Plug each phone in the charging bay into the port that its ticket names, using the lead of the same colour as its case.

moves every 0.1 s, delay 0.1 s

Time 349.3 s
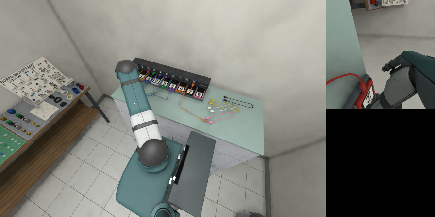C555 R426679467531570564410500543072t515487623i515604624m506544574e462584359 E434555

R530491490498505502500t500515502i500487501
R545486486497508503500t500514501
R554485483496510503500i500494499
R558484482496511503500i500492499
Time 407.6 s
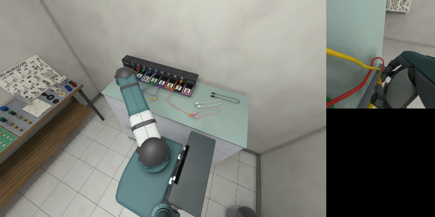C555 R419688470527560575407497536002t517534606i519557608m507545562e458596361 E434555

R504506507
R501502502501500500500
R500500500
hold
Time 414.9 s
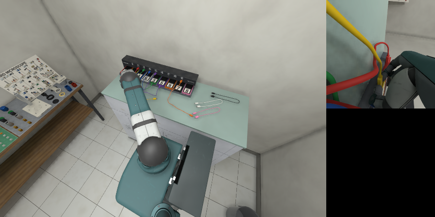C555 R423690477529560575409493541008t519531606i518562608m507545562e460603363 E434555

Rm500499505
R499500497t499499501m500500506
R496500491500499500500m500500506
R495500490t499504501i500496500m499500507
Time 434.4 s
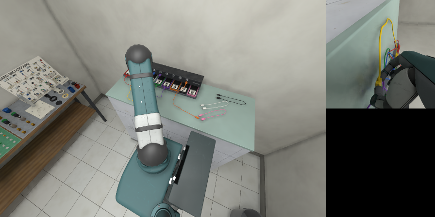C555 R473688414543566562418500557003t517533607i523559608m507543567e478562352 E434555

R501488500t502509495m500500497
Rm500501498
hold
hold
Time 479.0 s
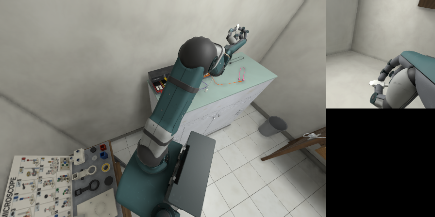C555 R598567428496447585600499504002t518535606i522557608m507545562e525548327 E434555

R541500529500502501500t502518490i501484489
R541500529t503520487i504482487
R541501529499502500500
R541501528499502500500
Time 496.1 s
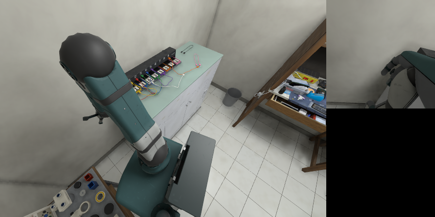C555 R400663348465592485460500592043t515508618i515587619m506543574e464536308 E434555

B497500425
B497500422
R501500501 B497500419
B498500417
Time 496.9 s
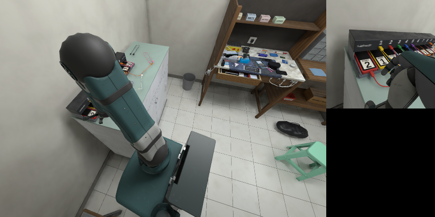C555 R401663349465592485460500592043t515508618i515587619m506543574e464536309 E434555

B497500411
B497500411
B497500411
B497500411
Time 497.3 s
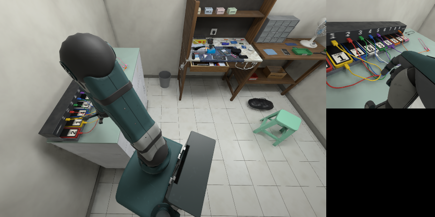C555 R401663349465592485460500592043t515508618i515587619m506543574e464536309 E434555

B497500411
B497500412
B497500413
B497500414
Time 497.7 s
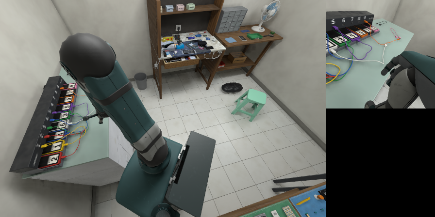C555 R401663349465592485460500592043t515508618i515587619m506543574e464536309 E434555

B497500416
B497500418
R500500500 B498500420
B498500423
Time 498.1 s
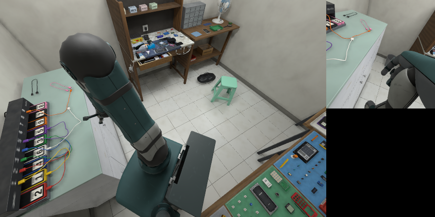C555 R401663349465592485460500592043t515508618i515587619m506543574e464536309 E434555

B497500426
B497500428
B498500432
B498500436
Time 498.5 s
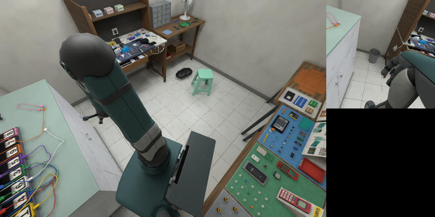C555 R400663349465592485460500592043t515508618i515587619m506543574e463536308 E434555

B498500439
B498500442
B498500446
R500500500 B498500451
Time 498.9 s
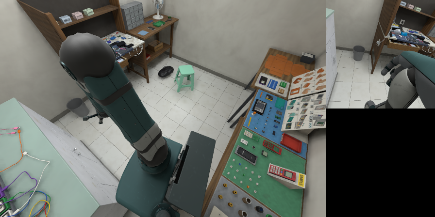C555 R400663349465592485460500592043t515508618i515587619m506543574e463536308 E434555

B498500455
B498500459
B499500464
B499500469
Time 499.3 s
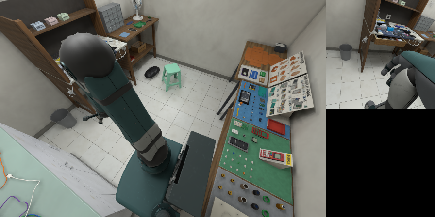C555 R400663348465592485460500592043t515508618i515587619m506543574e463536308 E434555

B499500474
R500500499 B499500478
B500500483
B500500488
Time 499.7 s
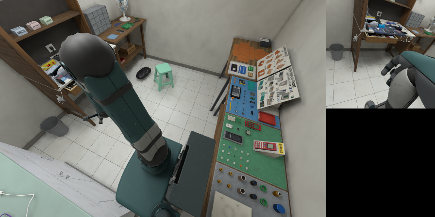C555 R400663348465592484460500592043t515508618i515587619m506543574e463536308 E434555

R499500500 B500500493
hold
hold
hold
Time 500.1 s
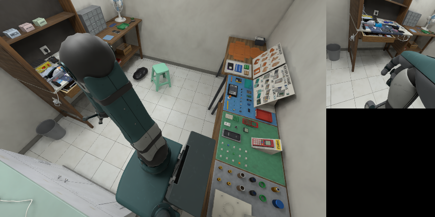C555 R400663348465592484460500592043t515508618i515587619m506543574e463536307 E434555

hold
B502500500
B506500500
B511500501
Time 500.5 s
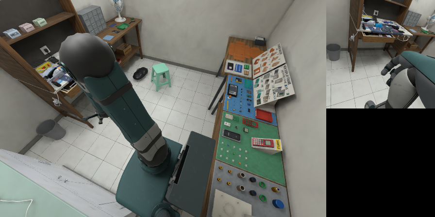C555 R400663348465592484460500592043t515508618i515587619m506543574e462536307 E434555

B516500501
B521500502
B525500502
B530500503
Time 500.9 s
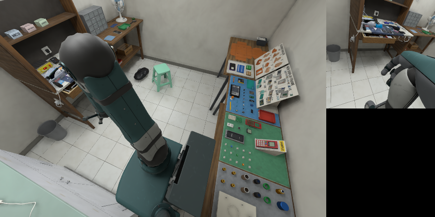C555 R400663348465592484460500592043t515508618i515587619m506543574e462536307 E434555

B535500503
B540500503
B544500503
B548500503
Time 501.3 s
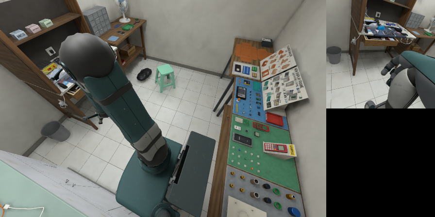C555 R400663348465592484460500592043t515508618i515587619m506543574e463536307 E434555

B552500503
B555500503
B558500503
B562500503
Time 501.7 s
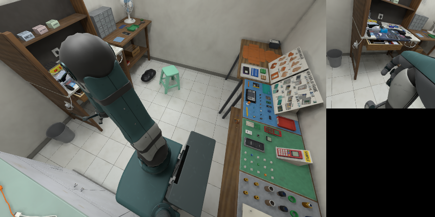C555 R400663348465592484460500592043t515508618i515587619m506543574e462536307 E434555

B564500503
B567500503
B570500503
B572500503
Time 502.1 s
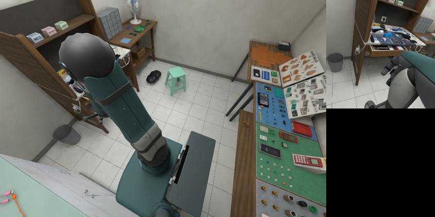C555 R400663348465592484460500592043t515508618i515587619m506543574e462536307 E434555

B573500504
B574501504
B575501504
B576500502
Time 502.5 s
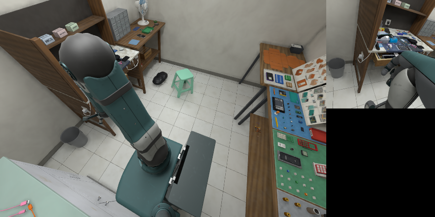C555 R400663348465592484460500592043t515508618i515587619m506543574e462536307 E434555

B577500502
B577500503
B577500504
B576500504
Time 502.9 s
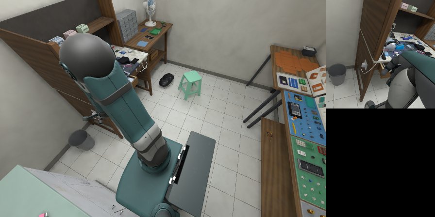C555 R400663348465592484460500592043t515508618i515587619m506543574e463536307 E434555

B575501504
B573501504
B572500502
B570500501
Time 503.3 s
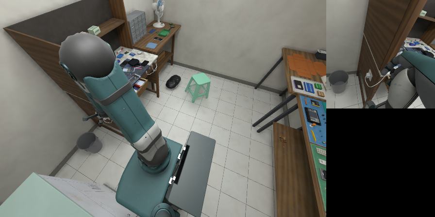C555 R400663348465592484460500592043t515508618i515587619m506543574e463536307 E434555

B568500503
B566500504
B563500503
B560500503
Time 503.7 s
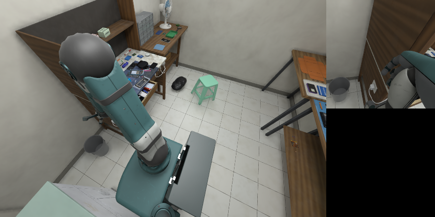C555 R400663348465592484460500592043t515508618i515587619m506543574e463536307 E434555

B557500503
B553500503
B549500503
B545500502
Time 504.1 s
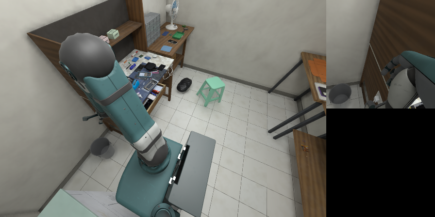C555 R400663348465592484460500592043t515508618i515587619m506543574e463536307 E434555

B540500502
B537500502
B532500502
B528500501
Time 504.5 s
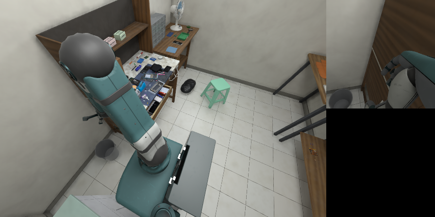C555 R400663348465592484460500592043t515508618i515587619m506543574e463536307 E434555

B522500501
B518500500
B513500500
B508500500
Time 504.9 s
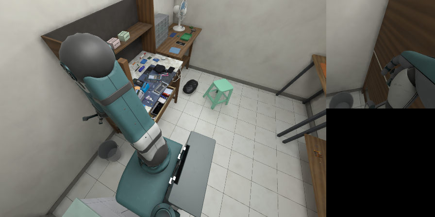C555 R400663348465592484460500592043t515508618i515587619m506543574e463536307 E434555

hold
B501500505
B502500516
B505500528
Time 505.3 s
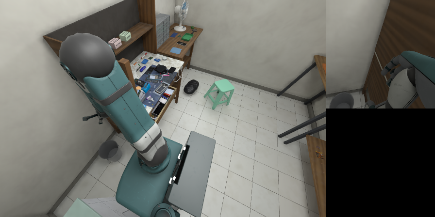C555 R400663348465592484460500592043t515508618i515587619m506543574e462536307 E434555

B507501539
R499500499 B509501549
B510501558
R500500499 B511501566
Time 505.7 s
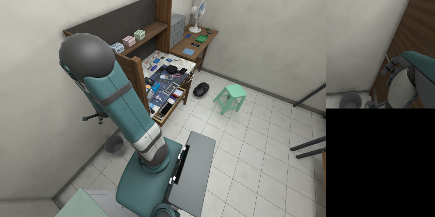C555 R400663348465592484460500592043t515508618i515587619m506543574e462536307 E434555

B512501572
B514501576
B514501579
R499500500 B514501580
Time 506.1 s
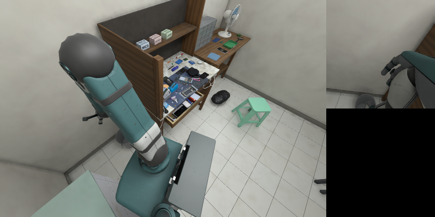C555 R400663348465592484460500592043t515508618i515587619m506543574e463536307 E434555

B514501580
B514501578
B513501574
B512501569
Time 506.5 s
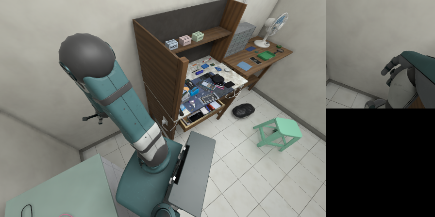C555 R400663348465592484460500592043t515508618i515587619m506543574e463536307 E434555

B511501562
B510501554
B508501544
B506501534
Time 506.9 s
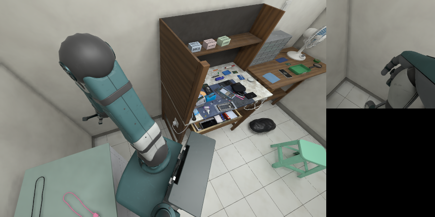C555 R400663348465592484460500592043t515508618i515587619m506543574e463536307 E434555

R501500500 B504501523
B502501512
R501500501
hold
